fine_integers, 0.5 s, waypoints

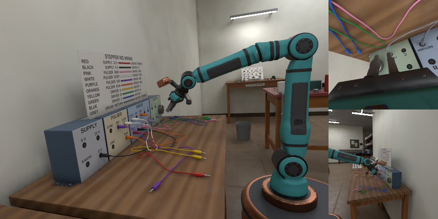R 677 183 89, 64 2 -77, -2 100 1, 22. Camera 3 1161 310, 58 -80 -18, -81 -57 -9
67655,18335,8853,-206,24507,225,2195

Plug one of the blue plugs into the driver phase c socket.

71162,4086,6888,4566,25879,-1261,2195
